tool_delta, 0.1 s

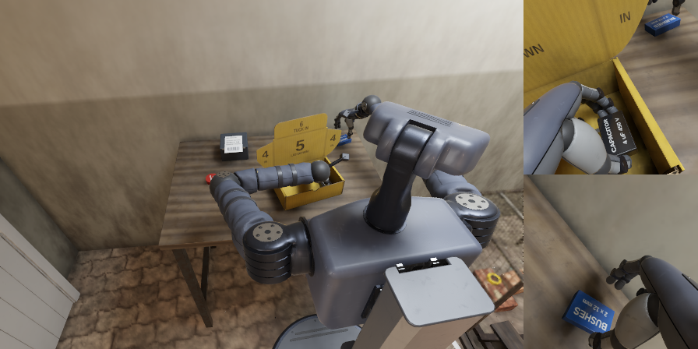R 340 812 1129, -2 100 4, -42 -5 91, 70, tips 15 4 124, 24 89 125, 6 89 125, -10 40 66, -22 39 59. L 213 851 848, 37 92 12, 32 0 -95, 55, tips 15 -8 124, 24 -77 125, 7 -78 125, -10 -43 56, -22 -42 51. Base. Camera 873, -3 69 73, 100 4 0

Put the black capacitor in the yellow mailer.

R500500500500500500501t500500500i500500500m500500500r500500500l500500500 L499500501500500500506t500503500i500496500m500496500r500500500l501500500 B500500500
